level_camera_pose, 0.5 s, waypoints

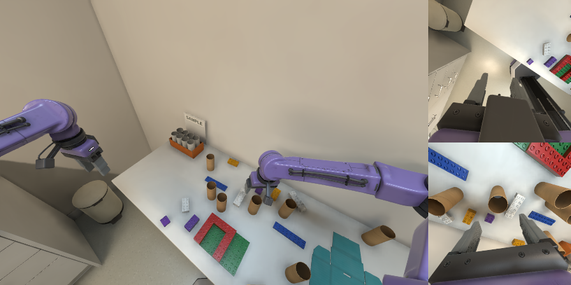R 184 574 331, -1 99 17, -100 0 -3, 83. L -398 411 314, 0 100 0, 97 0 -25, 51. Base. Camera 717, 0 68 74, 100 0 0
R546644333499599517400500497083 L400603328500600500597500475051 B500500500

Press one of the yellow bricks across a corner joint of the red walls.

R558642347513598517421500561083
